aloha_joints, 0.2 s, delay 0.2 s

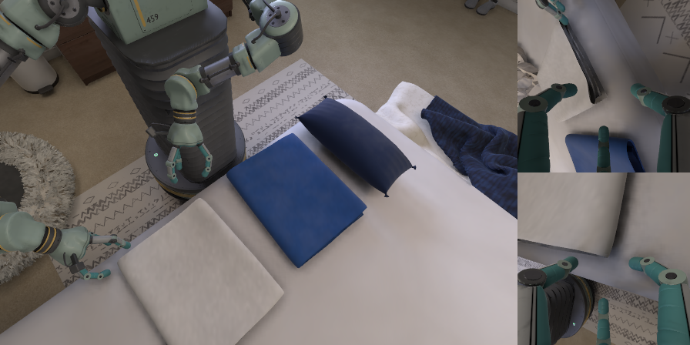R joints 12 71 -26 83 -99 65 -95, 446 -493 17, 35 37 -86, -28 -83 -48, 85, tips 0 -50 147, 43 25 147, -45 26 147. L joints 86 -7 -115 108 55 -73 152, 408 -205 93, 44 -46 -77, -88 -2 -48, 88, tips 0 52 147, 45 -26 146, -45 -26 146. Torso joints 289. Camera 796 -296 778, -32 33 -89, 66 75 4
[1.496, -0.119, -2.001, 1.886, 0.957, -1.273, 2.644, 0.62, 0.000, 0.052, 0.147, 0.045, -0.026, 0.146, -0.045, -0.026, 0.146, 0.205, 1.242, -0.446, 1.455, -1.725, 1.129, -1.660, 0.60, 0.000, -0.050, 0.147, 0.043, 0.025, 0.147, -0.045, 0.026, 0.147, 0.289]

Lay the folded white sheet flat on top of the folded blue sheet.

[1.497, -0.119, -2.001, 1.888, 0.956, -1.275, 2.646, 0.62, 0.000, 0.052, 0.147, 0.045, -0.026, 0.146, -0.045, -0.026, 0.146, 0.182, 1.251, -0.404, 1.454, -1.650, 1.117, -1.695, 0.65, 0.000, -0.056, 0.147, 0.048, 0.027, 0.147, -0.045, 0.025, 0.147, 0.289]
